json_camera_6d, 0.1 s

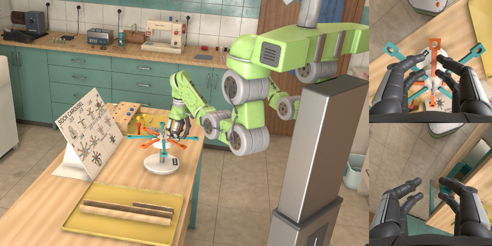R 310 -31 1888, -7 90 43, -90 13 -41, 34, tips 18 -25 146, 18 25 146, -18 25 146, -18 -24 147. L -28 56 1674, -5 90 42, -66 29 -70, 22, tips 18 19 146, 18 -19 147, -18 -19 146, -18 18 146. Base. Camera 1809, 7 -90 -43
{"right": {"position": [0.310, -0.031, 1.888], "rotation": [0.425, 0.413, -0.806, -0.903, 0.127, -0.411], "gripper": 0.034, "thumb": [0.018, -0.025, 0.146], "index": [0.018, 0.025, 0.146], "middle": [-0.018, 0.025, 0.146], "ring": [-0.018, -0.024, 0.147]}, "left": {"position": [-0.028, 0.056, 1.674], "rotation": [0.750, 0.317, -0.581, -0.659, 0.287, -0.695], "gripper": 0.022, "thumb": [0.018, 0.019, 0.146], "index": [0.018, -0.019, 0.147], "middle": [-0.018, -0.019, 0.146], "ring": [-0.018, 0.018, 0.146]}, "base": [0.000, 0.000, 0.000]}

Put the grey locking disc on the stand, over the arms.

{"right": {"position": [0.311, -0.031, 1.889], "rotation": [0.425, 0.413, -0.806, -0.903, 0.127, -0.411], "gripper": 0.034, "thumb": [0.018, -0.025, 0.146], "index": [0.018, 0.025, 0.146], "middle": [-0.018, 0.025, 0.146], "ring": [-0.018, -0.025, 0.147]}, "left": {"position": [-0.013, 0.043, 1.685], "rotation": [0.714, 0.336, -0.614, -0.697, 0.263, -0.667], "gripper": 0.022, "thumb": [0.018, 0.019, 0.147], "index": [0.018, -0.019, 0.147], "middle": [-0.018, -0.019, 0.146], "ring": [-0.018, 0.019, 0.146]}, "base": [0.000, 0.000, 0.000]}
